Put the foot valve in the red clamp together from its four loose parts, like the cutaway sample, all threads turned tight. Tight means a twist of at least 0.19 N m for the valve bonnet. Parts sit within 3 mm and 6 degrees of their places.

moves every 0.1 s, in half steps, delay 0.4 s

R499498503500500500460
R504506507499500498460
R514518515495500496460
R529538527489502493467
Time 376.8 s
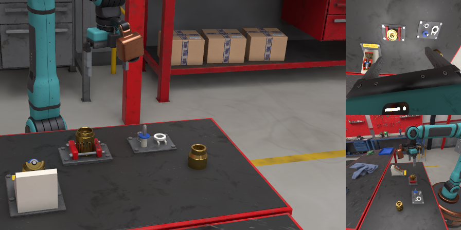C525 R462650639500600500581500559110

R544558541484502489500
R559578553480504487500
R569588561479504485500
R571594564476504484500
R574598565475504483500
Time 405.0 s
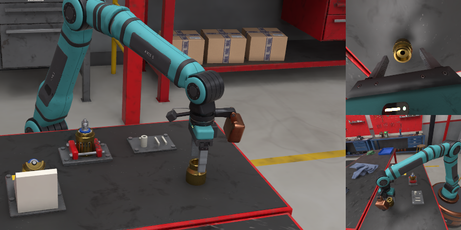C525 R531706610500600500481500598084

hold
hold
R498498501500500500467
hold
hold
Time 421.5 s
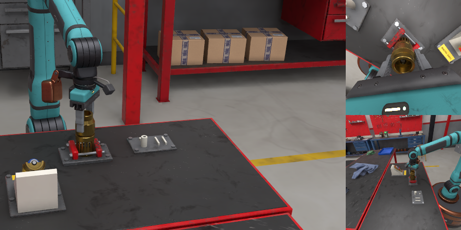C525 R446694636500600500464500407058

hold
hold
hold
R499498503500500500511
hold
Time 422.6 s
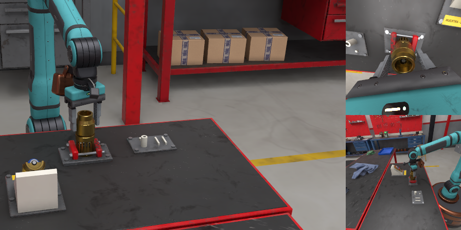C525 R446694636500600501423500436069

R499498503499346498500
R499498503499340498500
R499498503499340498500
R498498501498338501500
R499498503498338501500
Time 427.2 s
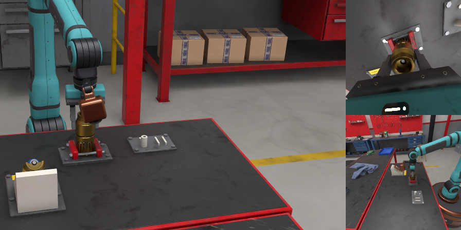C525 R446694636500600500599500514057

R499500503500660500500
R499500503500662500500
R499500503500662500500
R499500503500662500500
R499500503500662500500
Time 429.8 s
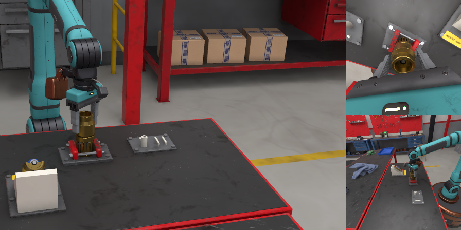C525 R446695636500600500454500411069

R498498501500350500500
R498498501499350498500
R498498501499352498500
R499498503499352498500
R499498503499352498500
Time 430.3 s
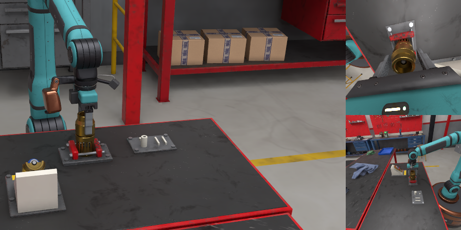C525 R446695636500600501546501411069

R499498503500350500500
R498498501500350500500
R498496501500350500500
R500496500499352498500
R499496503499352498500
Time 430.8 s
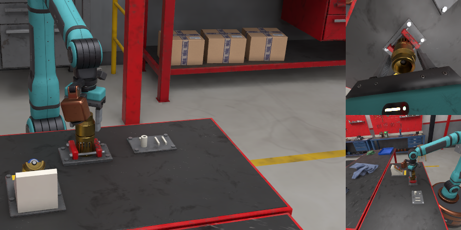C525 R446695636500600500599500487069

R499498503499352498500
R499498503500350500500
R498498501500350500500
R500498500500350500500
R500498500500352500500
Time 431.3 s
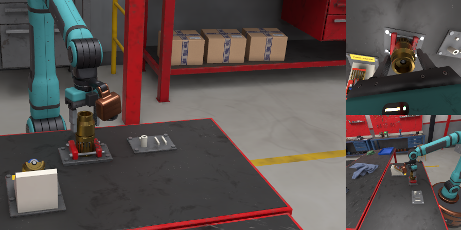C525 R446694636500600500567500574069

R500498500500352500500
R499498503500352500500
R499498503500374500500
R499498503500414500500
hold
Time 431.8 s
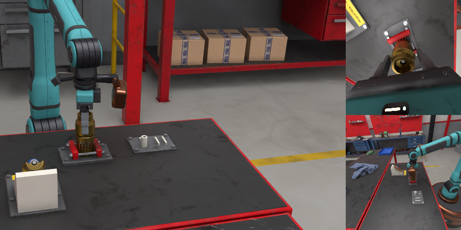C525 R446694636500600500477500597069

hold
R498498501500496500482
hold
hold
hold
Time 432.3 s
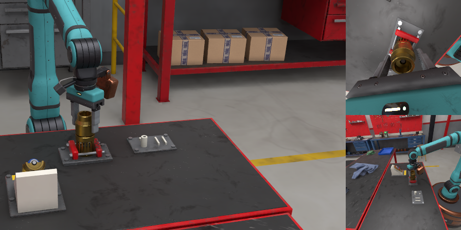C525 R446695636500600500418500557069

R499498503500524500500
R499498503500568500500
R499498503500614500490
R498498501500642500500
R498498501500656500500
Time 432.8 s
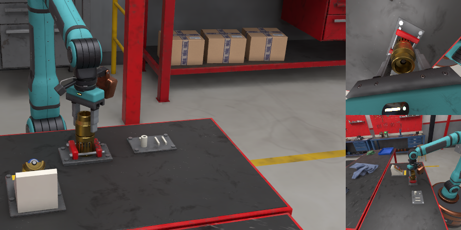C525 R446695636500600500417500555058

R498498501500660500500
R499498503500662500500
R499498503500662500500
R498498504500662500500
R498498504500662500500
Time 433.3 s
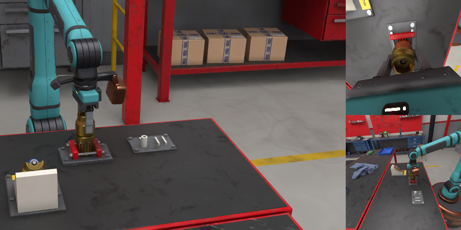C525 R446695636500600500466500594057

R498498504500662500500
R498498504500660500500
R498498504500660500500
R498498504500660500500
R499498503500662500500
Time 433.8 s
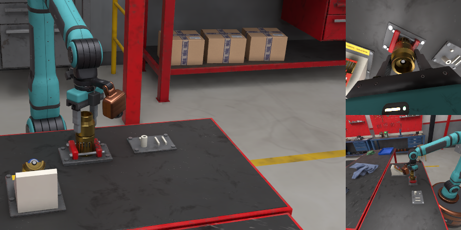C525 R446695636500600500564501577057

R499498503500662500500
R500498504500662500500
R500498504500662500500
R500498504500662500500
R500500504500662500500
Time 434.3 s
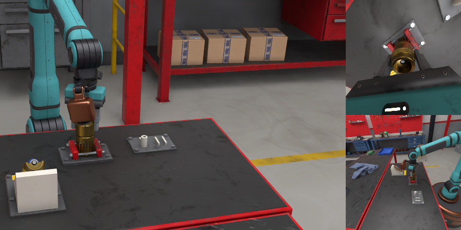C525 R446695636499600500599501484057

R499500503500662500500
R499500503500662500500
R499500503500660500500
R499500503500660500500
R501500502500636500500
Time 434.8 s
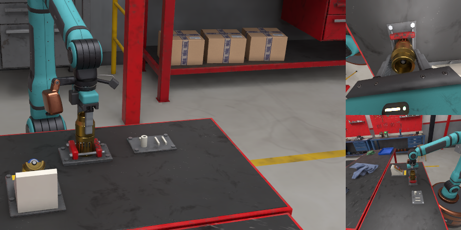C525 R446695636500600500535501406057

R501500502500592500500
hold
hold
hold
R499498503500502500500
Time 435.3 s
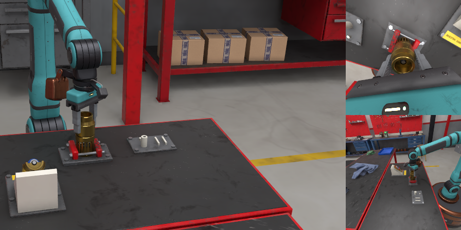C525 R446695636500600500438500421057

hold
hold
R499498503500500500512
hold
hold
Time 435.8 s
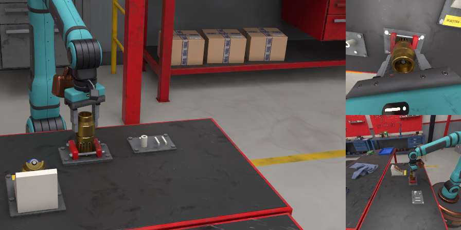C525 R446695636500600500423500436057

hold
R500498500500476500500
R500498500500432500500
R500498500500390500500
R499498503498362501500
R499498503498350501500
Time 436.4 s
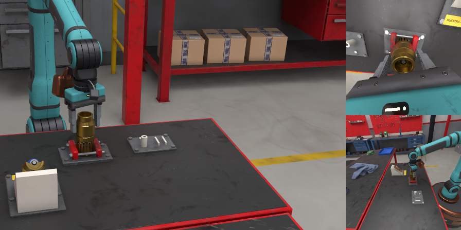C525 R446695636500600501423500436069

R499498503499346498500
R499498503500344500500
R498498501500344500500
R498498501500342500500
R498498501499342498500
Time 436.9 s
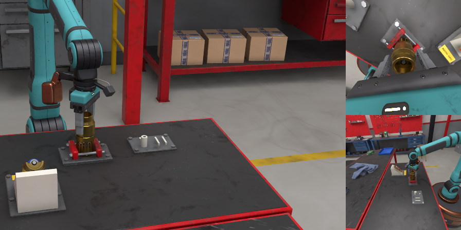C525 R446695636500600500484500401069

R499498503499342498500
R499498503499344498500
R499498503500344500500
R500498500500344500500
R500498500500344500500
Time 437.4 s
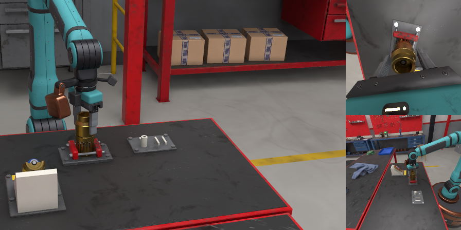C525 R446695636500600500576501435069

R498496501499344498500
R499496503499344498500
R499496503499344498500
R499498503500342500500
R498498501500342500500
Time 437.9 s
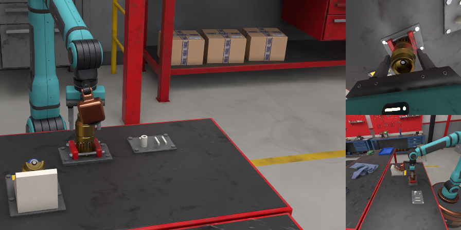C525 R446695636499600500596501529069

R498498501500342500500
R498498501500344500500
R499498503500344500500
R501498502500344500500
R501498502500368500500
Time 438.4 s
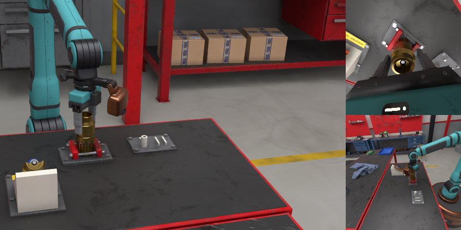C525 R446695636500600500526500597069

R500498500500410500500
R498498501
hold
R499498503501494502482
hold
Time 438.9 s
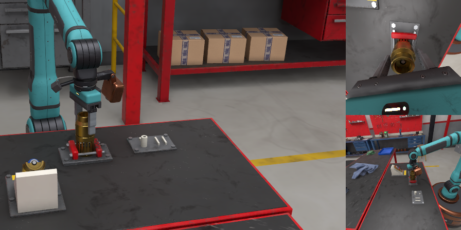C525 R446695636500600500435501576069

hold
hold
R499498503500526500500
R499498503500570500500
R499498503500614500490
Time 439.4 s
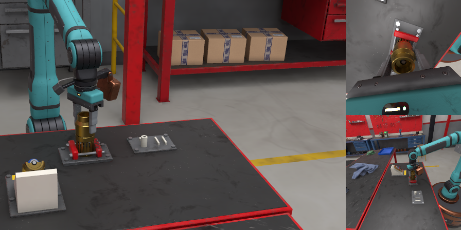C525 R446695636500600500425500566058

R499498503500642500500
R499498503500654500500
R499498503500658500500
R499498503500660500500
R499498503500662500500
R499498503500662500500
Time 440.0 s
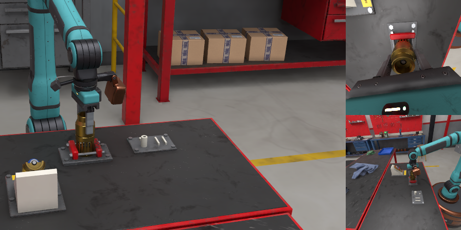C525 R446695636500600500460500592058

R499498503500662500500
R499498503500662500500
R499498503500662500500
R499500503500662500500
R499500503500662500500
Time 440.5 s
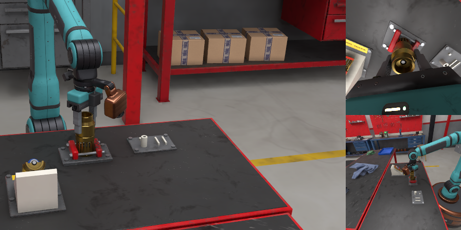C525 R446695636500600500558500582058

R499500503500662500500
R499500503500662500500
R499500503500662500500
R499500503500660500500
R499500503500660500500
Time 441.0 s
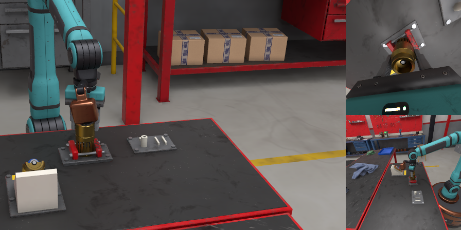C525 R446695636500600500600500491058

R499500503500660500500
R499500503500654500500
R499500503500642500500
R499500503500622500500
R499500503500600500500
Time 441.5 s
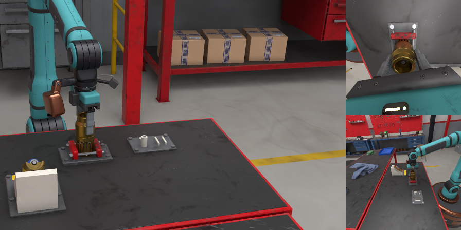C525 R446695636500600500543500410058

R499500503500576500500
R499500503500556500500
R499500503500538500500
hold
hold
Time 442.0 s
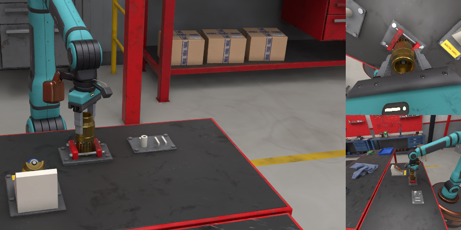C525 R446696636500600500457500410058

hold
hold
hold
R499498503500502500527
hold
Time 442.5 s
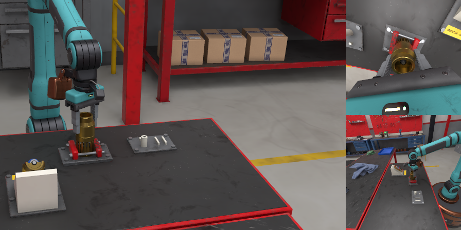C525 R446696636500600500436500423058

hold
hold
R498488501
R499472503
R499446503
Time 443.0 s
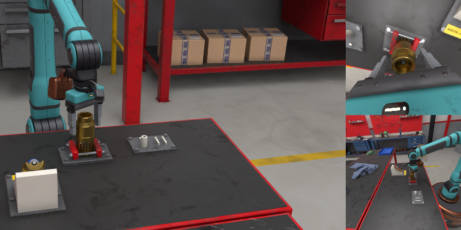C525 R446696636500600500435500424085

R499416503497500499500
R495398510491500496500
R489390524480500491500
R483400537473500486500
R480416543466500484500
R481438541466500484500
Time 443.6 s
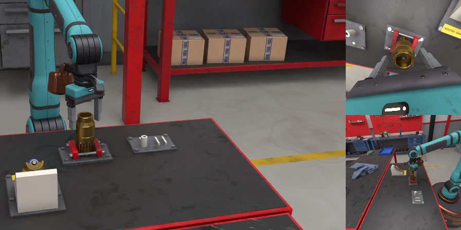C525 R446690636500600500435500424085

R485456533470500486500
R489472524479500489500
hold
hold
hold
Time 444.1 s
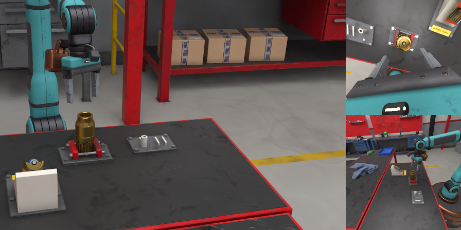C525 R444672642507598484434493425085

hold
hold
hold
hold
hold
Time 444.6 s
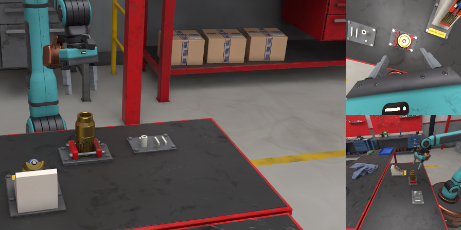C525 R442669644512596476434489426085

hold
hold
hold
hold
hold
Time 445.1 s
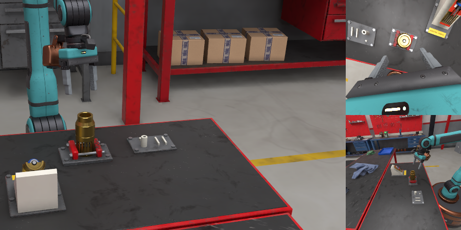C525 R442669644512596476434489426085

hold
hold
hold
hold
hold
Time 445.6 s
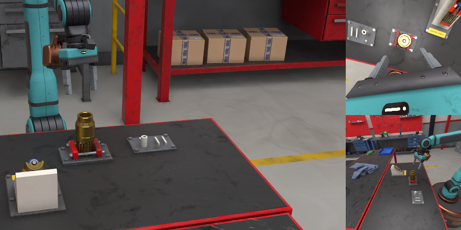C525 R442669644512596476434489426085

done
